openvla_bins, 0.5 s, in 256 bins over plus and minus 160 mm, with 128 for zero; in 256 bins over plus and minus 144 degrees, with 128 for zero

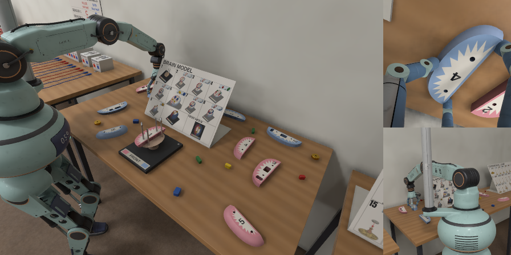R -188 -220 1291, 3 85 52, -71 -35 61, 100, tips 0 -22 147, 65 39 146, -65 39 146. Base. Camera 598, 4 -81 -58

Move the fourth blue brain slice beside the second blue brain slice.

118 106 108 128 128 128 152 128 128 128 128 128 128 128 128 128 128 128 128
